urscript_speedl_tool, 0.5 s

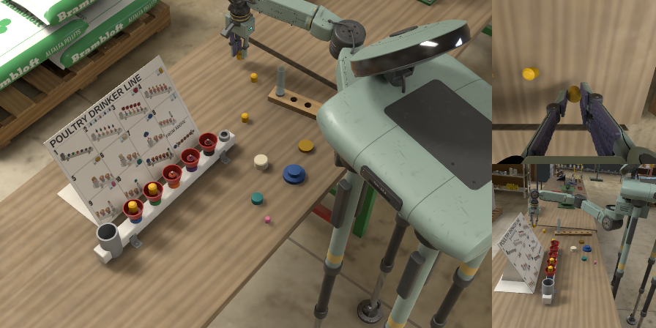R -18 1470 1601, 0 100 0, -77 0 63, 21. Base. Camera 1528, 0 79 61, 100 0 0

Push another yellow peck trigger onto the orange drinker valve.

speedl(in_tool([0.205, -0.074, -0.085, 0.00, 0.00, 0.00]), a=5)
rq_move(229)
set_base([0.000, 0.000, 0.000])
